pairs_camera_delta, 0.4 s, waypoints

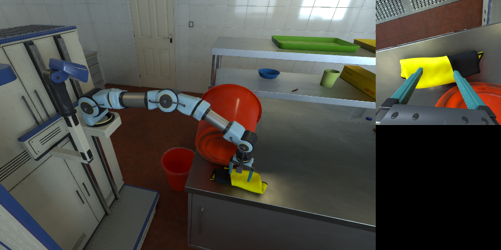R 252 246 894, 7 74 66, -85 -30 42, 80. Camera 1570, 1 -83 -56

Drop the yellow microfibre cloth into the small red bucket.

position x=+3 y=+14 z=+27 rotation rx=+0.5 ry=+0.1 rz=-0.3
